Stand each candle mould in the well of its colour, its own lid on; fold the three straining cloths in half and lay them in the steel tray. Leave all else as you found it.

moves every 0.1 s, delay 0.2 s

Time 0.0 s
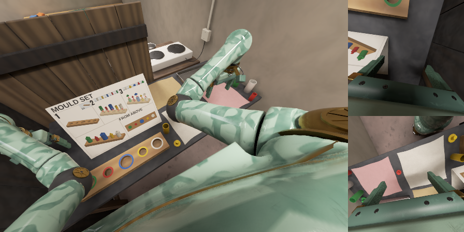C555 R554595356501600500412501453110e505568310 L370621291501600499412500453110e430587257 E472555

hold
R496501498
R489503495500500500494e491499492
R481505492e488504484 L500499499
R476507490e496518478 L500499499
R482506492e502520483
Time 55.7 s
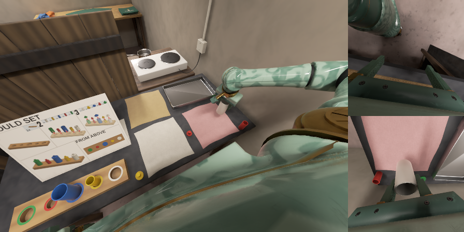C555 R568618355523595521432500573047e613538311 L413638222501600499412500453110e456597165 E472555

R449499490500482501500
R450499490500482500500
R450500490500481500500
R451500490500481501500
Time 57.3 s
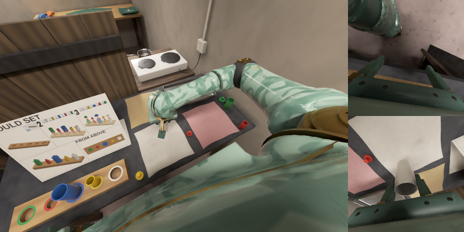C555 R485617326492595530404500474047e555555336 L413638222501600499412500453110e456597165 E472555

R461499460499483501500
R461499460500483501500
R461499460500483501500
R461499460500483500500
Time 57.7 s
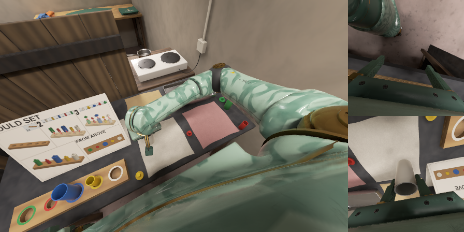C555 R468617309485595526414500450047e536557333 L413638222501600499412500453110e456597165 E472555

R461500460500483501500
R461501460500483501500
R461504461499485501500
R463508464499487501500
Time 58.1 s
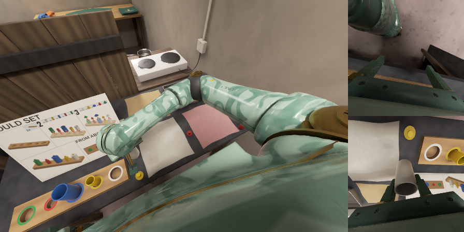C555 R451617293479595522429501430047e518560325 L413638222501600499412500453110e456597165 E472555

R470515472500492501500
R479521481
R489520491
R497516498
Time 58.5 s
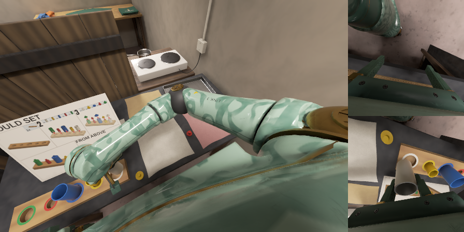C555 R435621278475595518443500418047e504563313 L414638222501600499412500453110e456597165 E472555

R501509501
R501503501
hold
hold
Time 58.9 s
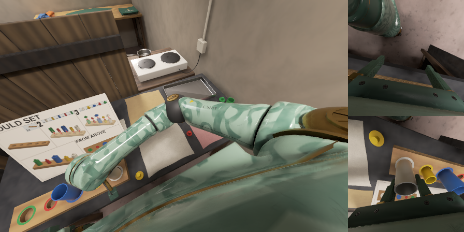C555 R432628275475595518443500418047e503567309 L413638222501600499412500453110e456597165 E472555

hold
hold
R500500501
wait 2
R501499500500499500500
hold
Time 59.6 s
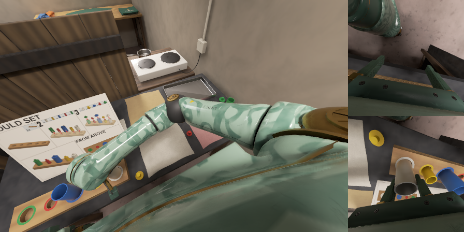C555 R432628276475595517443500418047e503567309 L413638222501600499412500453110e456597165 E472555

R500500501
R497501502
R494503502
R495504502
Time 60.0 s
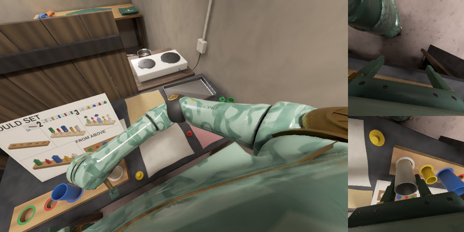C555 R432628276475595517444500417047e503567309 L413638222501600499412500453110e456597165 E472555

R497504501
R499504501
R500505500
R500506500
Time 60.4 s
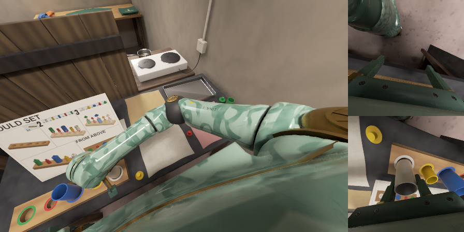C555 R430629277475595517444500417047e503568308 L413638222501600499412500453110e456597165 E472555

R500507500
R500507500
R501507500
R501507500
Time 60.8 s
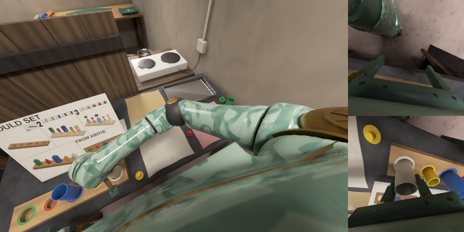C555 R430632277475595517444500417047e503569307 L413638222501600499412500453110e456597165 E472555

R500506500
R500504499
hold
hold
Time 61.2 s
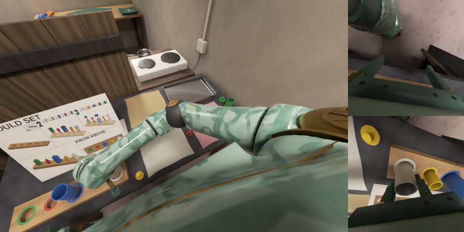C555 R430635277475595517444500417047e503571307 L413638222501600499412500453110e456597165 E472555

R500500500500500500512
R500499500499501500524
R501498500
R502496499500500500503
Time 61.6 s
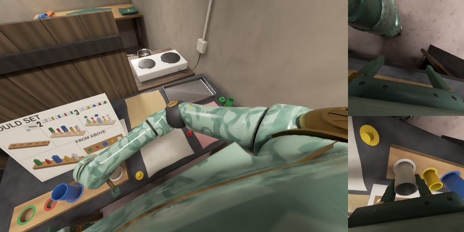C555 R430636277475595518444500417056e503571306 L413638222501600499412500453110e456597165 E472555

R503490498
R505482496
R507475496
R508472495
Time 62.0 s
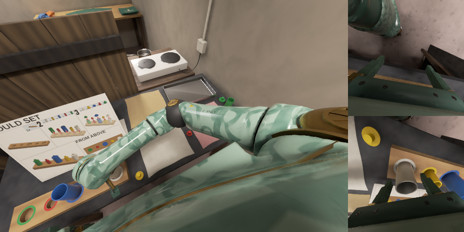C555 R431633276475595517443500418074e503570307 L413638222501600499412500453110e456597165 E472555

R507475496
R505481496
R503489498
hold
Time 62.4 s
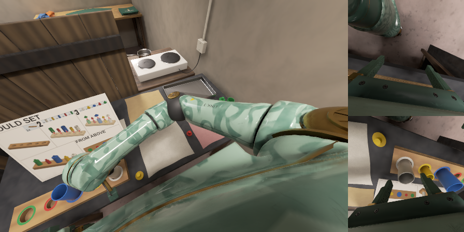C555 R434623274474595517443500418074e503566311 L413638222501600499412500453110e456597165 E472555

hold
hold
R506499506500502500500
R513499513500505500500
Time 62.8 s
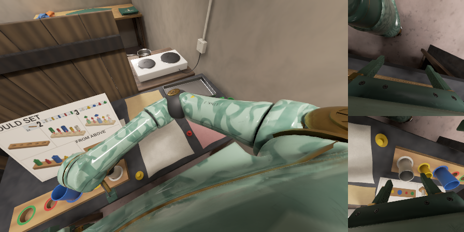C555 R434620274475595517443500418074e503564311 L413638222501600499412500453110e456597165 E472555

R521499522499509499500
R528500529499511499497
R533499534499513499500
R536499537500514499500
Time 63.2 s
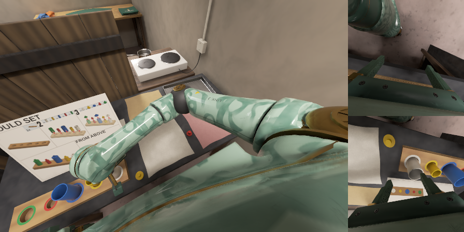C555 R441620281477595519436499423074e507564316 L413638222501600499412500453110e456597165 E472555

R537499539500515499500
R538500539499515499500
R538499539499515499500
R538499539499515499497
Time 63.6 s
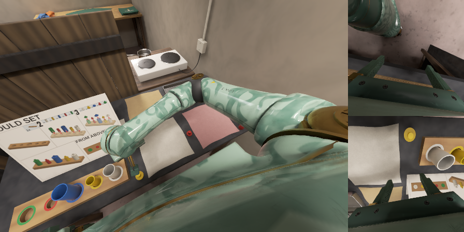C555 R456619296481596522422499438071e522561326 L413638222501600499412501453110e456597165 E472555

R538499539499515498500
R538500538499515498500
R539500536500515499500
R541499535500515499500
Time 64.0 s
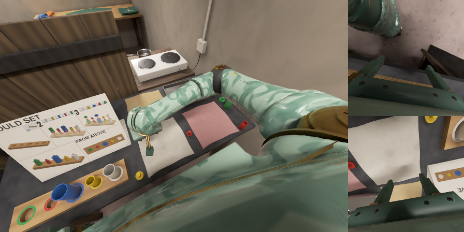C555 R473619313487596524410499457068e540558334 L413638222501600499412501453110e456597165 E472555

R542499532499515499500
R544500529499515500496
R546501526499515500500
R548501523499515499500
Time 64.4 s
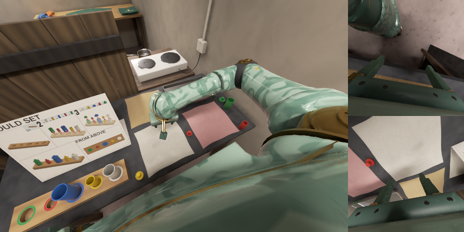C555 R490619327493597525402499478067e559555336 L413638222501600499412501453110e456597165 E472555

R549502520499515499500
R550502516498514500500
R551502513498513500500
R553502510499514499497
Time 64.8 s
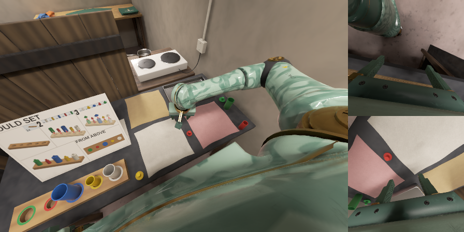C555 R511619337499597524400499500064e579551333 L413638222501600499412501453110e456597165 E472555

R553503506499513499500
R552503505498513500500
R552503503498513500500
R553503503499513500500
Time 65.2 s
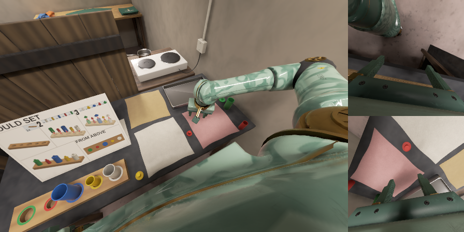C555 R534620340504598522402499519061e598546324 L413638222501600499412501453110e456597165 E472555

R553503502499512500500
R553504502498512500497
R553505501498512500500
R552505501499512500500
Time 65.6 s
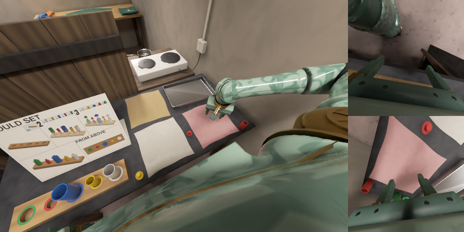C555 R556622341507598519407499537061e613539311 L413638222501600499412500453110e456597165 E472555

R553506499499512500500
R552507498499511500500
R551510495499510500500
R549513493499510500497e510489479
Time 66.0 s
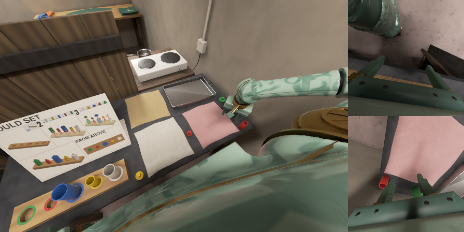C555 R579624341509598515415500553058e622532299 L413638222501600499412500453110e456597165 E472555

R542513492500508500497
R534511492500506500500
R524508492500504500500
R516506495
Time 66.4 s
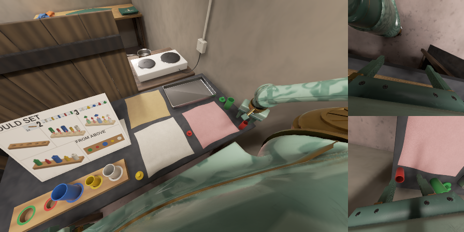C555 R598630338511599513423500564055e626527291 L413638222501600499412500453110e455597165 E472555

R508503498500501499500
hold
hold
hold
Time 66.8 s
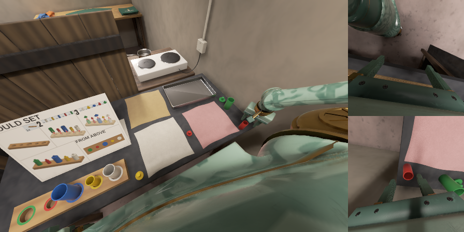C555 R604632336511599513425500566055e626525289 L413638222501600499412500453110e455597165 E472555

hold
R499499499
hold
hold
hold
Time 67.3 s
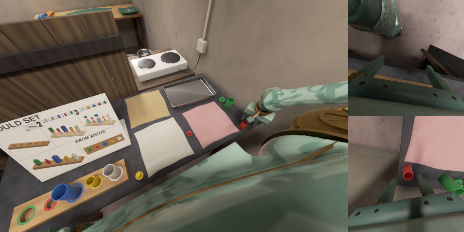C555 R604632336512599512425500566055e626525289 L413638221501600499412500453110e455597165 E472555

R497509502500500500497
R494518504501500501494
R496524504
R500523504
R502515502
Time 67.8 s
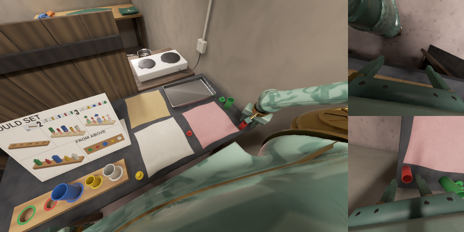C555 R603635337511599513425500566049e625528292 L413638222501600499412500453110e456597165 E472555

hold
hold
R499499499
hold
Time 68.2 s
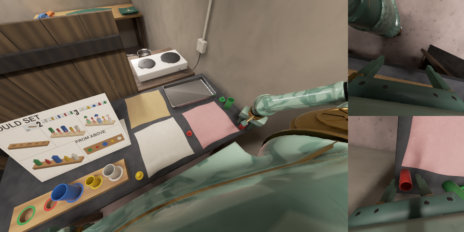C555 R603642338511599513425499566049e624531296 L413638221501600499412500453110e455597165 E472555

hold
R500500500500500500494
hold
R500500500500500500494
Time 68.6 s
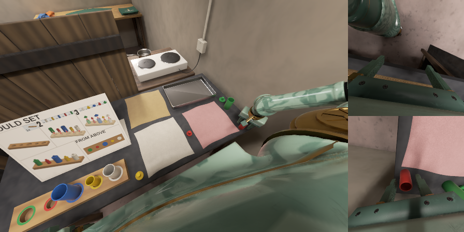C555 R603642338511599513425499566049e624531296 L413638221501600499412500453110e455597165 E472555

hold
R500499500500500500494
hold
R500499500500500500494
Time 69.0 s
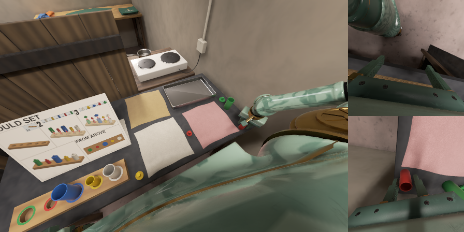C555 R603642338511599513425499566039e624531296 L413638221501600499412500453110e455597165 E472555

hold
R500500500500500500494
hold
hold
hold
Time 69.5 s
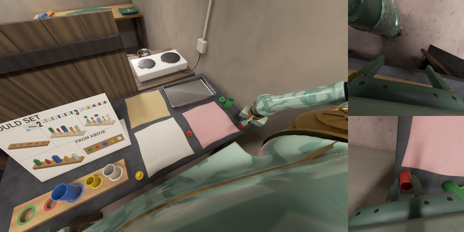C555 R603642338511599513425499566029e624531296 L413638222501600499412500453110e456597165 E472555

R499491499
R496481499
R489473500500498499500
R479470502500497499500
R466473505500494500500
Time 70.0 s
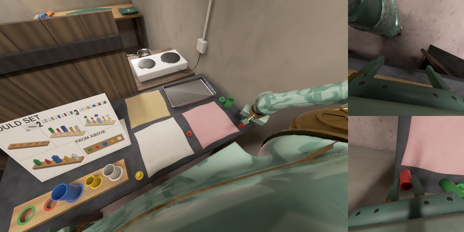C555 R602637338511598513425499566029e625529294 L413638222501600499412500453110e455597165 E472555

R455480508499491500500
R449486509499490500500
R447489507500489500500
R446490504500488500500
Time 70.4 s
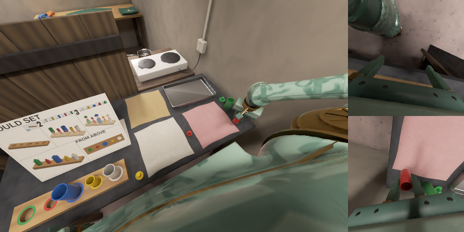C555 R586626341510598514418500558029e624528294 L413638222501600499412500453110e455597165 E472555

R446491502500487500500
R447492500500487500500
R447493498500487500500
R446493496500487500500e472515531
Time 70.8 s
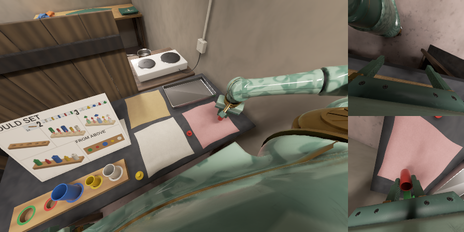C555 R563623342508598516409500542029e618535305 L413638222501600499412500453110e455597165 E472555

R446493495500486500500
R446493495500486500500
R446494494500486501500
R447494493500486501500
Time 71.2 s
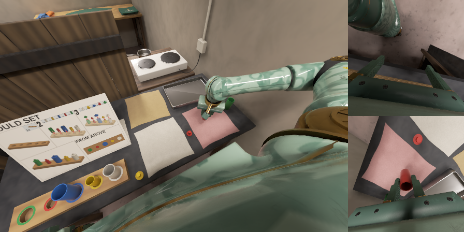C555 R540620341505598517403501523029e607542318 L413638221501600499412500453110e456597165 E472555

R447494491500487500500
R447494488500487500500
R448494486500487500500
R449494484500488501500
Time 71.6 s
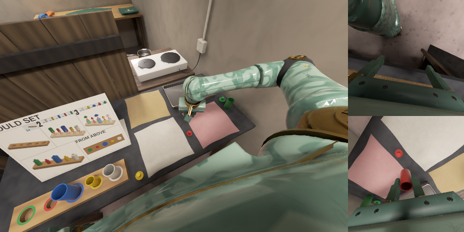C555 R517617338501599517400501503029e589548329 L413638221501600499412500453110e455597165 E472555

R450494482500489501500
R450494479500489501500
R451495477500489500500
R453495475500490500500
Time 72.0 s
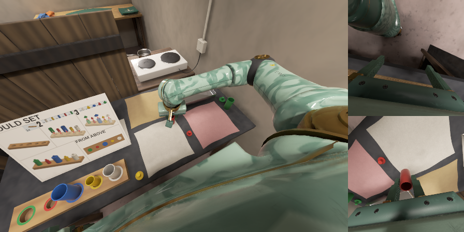C555 R495615331498599517401500486029e569551336 L413638221501600499412500453110e455597165 E472555

R453494474501490501500
R454495472500490501500
R454495472500491501500
R454495472500491501500
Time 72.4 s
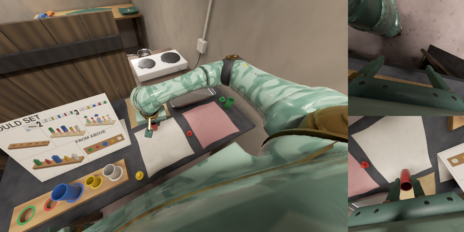C555 R474613320495598517404501471029e546552337 L413638221501600499412500453110e456597165 E472555

R454495472500490501500
R454495471500490501500
R455495472500491501500
R461496476500492501500
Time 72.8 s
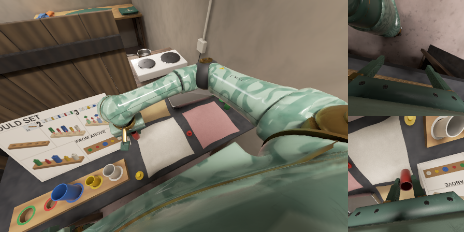C555 R454611308493598516409501458029e525552332 L413638221501600499412500453110e456597165 E472555

R468496481500494501500
R477497486500495501500
R485498491e487503489
R493499496e494504494
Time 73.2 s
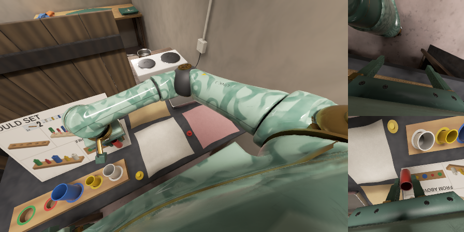C555 R439610299491598515415500448029e509551323 L413638221501600499412500453110e456597165 E472555

R498499499500499500500
hold
hold
R501500500
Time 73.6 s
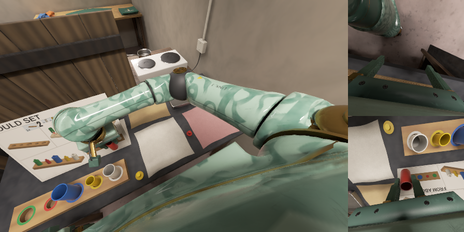C555 R436609297491598515416500446029e505552320 L413638221501600499412500453110e456597165 E472555

hold
B500502501
B500508504
B500516508
B500524513
B500531517
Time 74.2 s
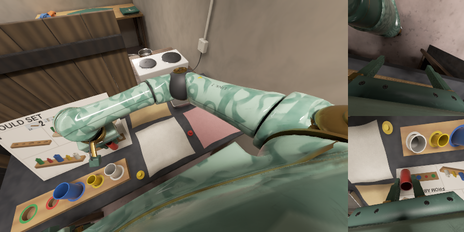C555 R436609297490598515416500446029e506552320 L413638221501600499412500453110e456597165 E472555

B500538521
B500543524
B500547526
B499549527
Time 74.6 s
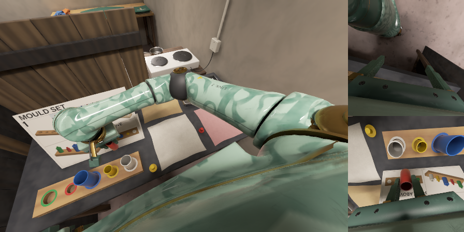C555 R436609297491598515416500446029e508552321 L413638221501600499412500453110e457597166 E472555

B499550527
B500548527
B500546525
B500542523
